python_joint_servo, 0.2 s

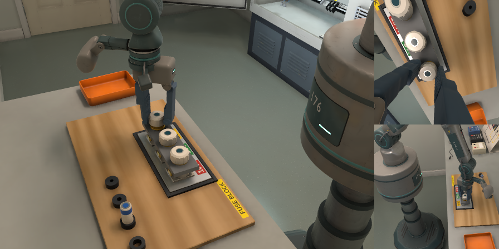R joints 13 49 110 1 21 99, 525 -113 82, 0 1 -100, 92 -40 0, 36. Torso joints 327. Camera 569 567 566, -15 -79 -60, -98 19 0
arm.servo_j([0.228, 0.862, 1.913, 0.021, 0.363, 1.735])
arm.gripper.move(0.036)
torso.move(0.327)

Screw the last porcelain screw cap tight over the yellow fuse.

arm.servo_j([0.242, 0.865, 1.917, -0.007, 0.355, 2.227])
arm.gripper.move(0.026)
